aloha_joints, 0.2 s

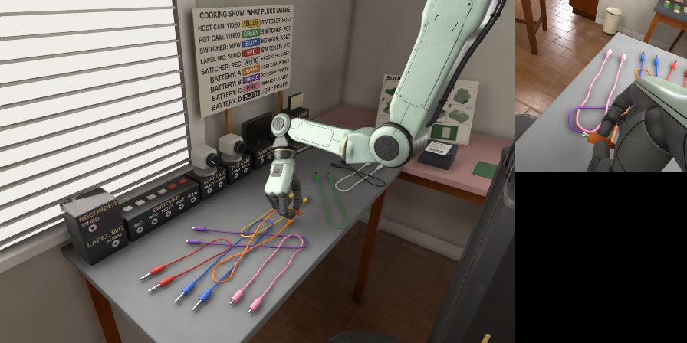R joints 16 4 82 27 -109 -91, 376 -7 54, -35 -10 -93, 4 99 -12, 0, tips 22 43 128, 25 69 131, 8 53 76, -13 50 68. Torso joints 825. Base. Camera 56 727 635, 46 -75 -48, -85 -52 1
[0.271, 0.067, 1.440, 0.472, -1.904, -1.597, 0.00, 0.022, 0.043, 0.128, 0.025, 0.069, 0.131, 0.008, 0.053, 0.076, -0.013, 0.050, 0.068, 0.825, 0.000, 0.000, 0.000]

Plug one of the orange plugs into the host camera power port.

[0.339, 0.071, 1.439, 0.545, -1.835, -1.428, 0.00, 0.026, 0.064, 0.116, 0.029, 0.049, 0.118, 0.008, 0.054, 0.076, -0.014, 0.051, 0.068, 0.825, 0.000, 0.000, 0.000]
